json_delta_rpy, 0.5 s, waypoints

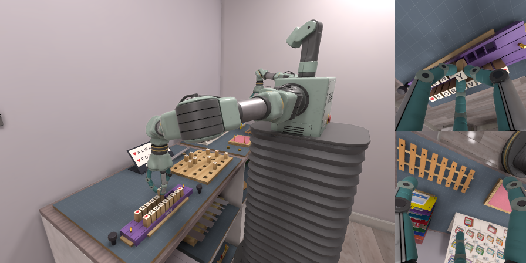R 471 -642 279, 0 0 -100, 0 100 0, 142, tips 0 -82 147, 71 41 147, -71 41 147. L 371 506 90, 1 7 -100, 12 -99 -6, 16, tips 0 15 146, 14 -7 147, -16 -8 147. Base. Camera -131 872 492, 62 -73 -28, -77 -64 -2

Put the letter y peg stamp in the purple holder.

{"right": {"position": {"x": 0.1, "y": 0.4, "z": 0.2}, "rotation": {"roll": 0.4, "pitch": -0.4, "yaw": -0.1}, "thumb": {"thumb_x": 0.0, "thumb_y": 0.1, "thumb_z": 0.0}, "index": {"index_x": -0.1, "index_y": -0.1, "index_z": 0.0}, "middle": {"middle_x": 0.1, "middle_y": 0.0, "middle_z": 0.0}}, "left": {"position": {"x": -0.2, "y": 0.4, "z": -21.6}, "rotation": {"roll": 0.0, "pitch": 0.1, "yaw": -0.2}, "grip": 0.01, "thumb": {"thumb_x": 0.0, "thumb_y": -3.3, "thumb_z": -1.6}, "index": {"index_x": -10.9, "index_y": 1.7, "index_z": -4.5}, "middle": {"middle_x": 10.9, "middle_y": 3.3, "middle_z": -5.0}}, "base": {"forward": 0.1, "left": -0.4, "turn_left": 0.0}}
